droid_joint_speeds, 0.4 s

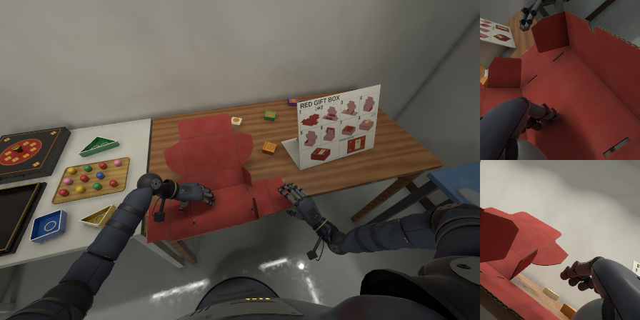R joints 35 54 -111 82 -102 -71 163, 425 -238 804, 72 43 -55, 48 28 83, 96, tips 15 -12 123, 21 106 124, 4 107 125, -13 107 122, -28 104 102. L joints 18 23 -30 87 63 -71 -64, 459 107 795, 2 -3 -100, -9 99 -4, 96, tips 15 13 122, 21 -106 124, 4 -106 126, -13 -107 122, -28 -104 102. Torso joints 781. Base. Head -9 52. Camera 120 -11 1486, 62 -9 -78, -15 -99 0

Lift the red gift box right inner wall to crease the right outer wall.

[0.24, 0.39, 0.05, 0.61, 0.07, 0.37, -0.01, 0.00, 0.000, 0.000, 0.000, 0.000, 0.000, 0.000, 0.000, 0.000, 0.000, 0.000, 0.000, 0.000, 0.000, 0.000, 0.000, 0.00, 0.00, 0.00, 0.00, 0.00, 0.00, 0.00, 0.07, 0.000, 0.000, 0.000, 0.000, 0.000, 0.000, 0.000, 0.000, 0.000, 0.000, 0.000, 0.000, 0.000, 0.000, 0.000, 0.000, 0.000, 0.000, 0.000, 0.00, 0.00]
